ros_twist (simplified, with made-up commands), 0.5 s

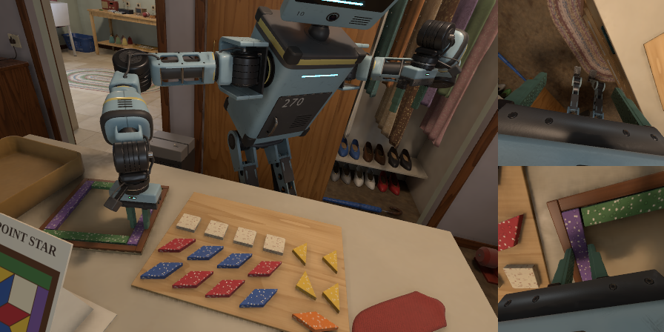R 269 -653 809, -1 0 -100, -52 -85 0, 24. L 406 149 1112, 0 0 -100, 0 -100 0, 110. Base. Camera 859 -741 1362, -69 49 -53, 52 85 11

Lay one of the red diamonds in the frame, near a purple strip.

right_twist: {linear: {x: 0.004, y: 0.003, z: 0.032}, angular: {x: 0.00, y: 0.00, z: -0.02}}
right_gripper: {position: 0.051}
left_twist: {linear: {x: 0.000, y: 0.000, z: 0.000}, angular: {x: 0.00, y: 0.00, z: 0.00}}
left_gripper: {position: 0.110}
cmd_vel: {linear: {x: 0.000, y: 0.000}, angular: {z: 0.000}}
